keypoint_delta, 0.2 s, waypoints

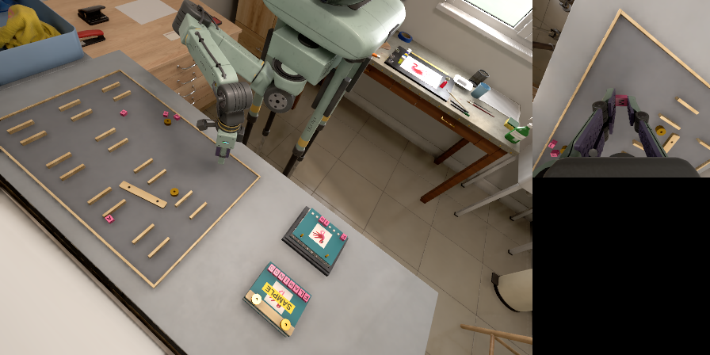R 33 678 524, -1 100 1, -2 1 -100, 18. Base. Camera 1554, 21 80 55, 97 -26 0

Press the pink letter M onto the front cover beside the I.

R594500455505501482499501518 B500500500
